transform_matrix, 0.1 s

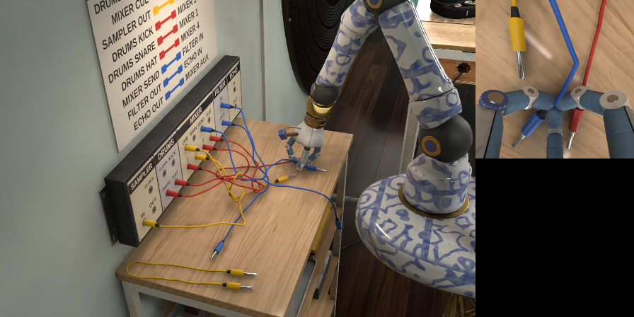R 434 -147 11, 26 6 -96, 25 -97 0, 1, tips 0 -9 133, 7 5 133, -7 4 134. Base. Camera 90 1079 896, 33 -76 -56, -93 -37 -5
matrix: 0.934 0.247 0.258 0.434 0.239 -0.969 0.063 -0.147 0.265 0.003 -0.964 0.011; gripper: 0.001; thumb: 0.000 -0.009 0.133; index: 0.007 0.005 0.133; middle: -0.007 0.004 0.134
base: 0.000 0.000 0.000

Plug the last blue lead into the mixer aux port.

matrix: 0.934 0.247 0.257 0.437 0.239 -0.969 0.063 -0.147 0.265 0.002 -0.964 0.030; gripper: 0.000; thumb: 0.000 -0.004 0.130; index: 0.002 0.001 0.130; middle: -0.001 0.000 0.129
